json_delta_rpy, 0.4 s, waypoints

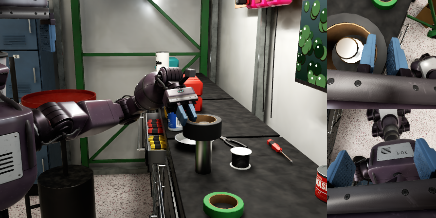R 388 29 412, 0 0 -100, 0 -100 0, 94. L 395 504 178, 73 -32 -60, -43 -90 -5, 20. Camera 1014 -235 451, -68 69 -24, 72 70 0

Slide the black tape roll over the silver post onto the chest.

{"right": {"position": {"x": -0.5, "y": -0.3, "z": 0.0}}, "left": {"position": {"x": -3.8, "y": 0.8, "z": -67.2}, "rotation": {"roll": 0.0, "pitch": -0.2, "yaw": -0.3}, "grip": 0.14}}
